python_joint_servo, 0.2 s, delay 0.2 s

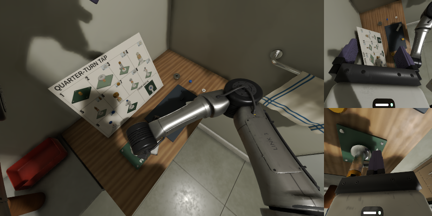R joints 83 9 -97 121 -100 87 128, 317 47 58, 1 -1 -100, -27 -96 1, 0. L joints 98 26 -40 93 -95 100 -4, 530 104 518, 48 -54 -70, -87 -42 -27, 94. Torso joints 265. Base. Head -4 62. Camera 224 -5 575, 47 -4 -88, -8 -100 0
right.servo_j([1.454, 0.161, -1.690, 2.114, -1.746, 1.525, 2.237])
right.gripper.move(0.000)
left.servo_j([1.714, 0.451, -0.700, 1.619, -1.665, 1.738, -0.065])
left.gripper.move(0.094)
torso.move(0.265)
base.move(0.000, 0.000, 0.000)
head.move(-0.077, 1.075)

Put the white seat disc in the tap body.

right.servo_j([1.556, 0.190, -1.603, 2.157, -1.647, 1.560, 2.240])
right.gripper.move(0.037)
left.servo_j([1.716, 0.450, -0.701, 1.618, -1.665, 1.738, -0.065])
head.move(-0.074, 1.073)
